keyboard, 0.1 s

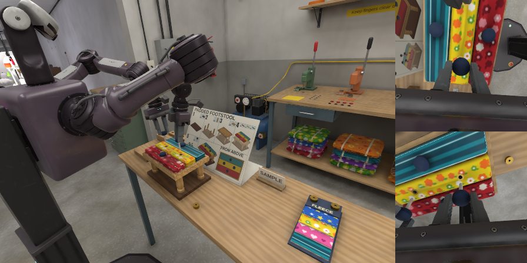R -118 353 740, -18 98 -9, 46 0 -89, 28. L -199 354 829, 13 98 -15, -74 0 -67, 28. Base. Camera 589, -4 41 91, 99 10 0

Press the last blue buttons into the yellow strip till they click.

R> f1 x13 L> f1 x13
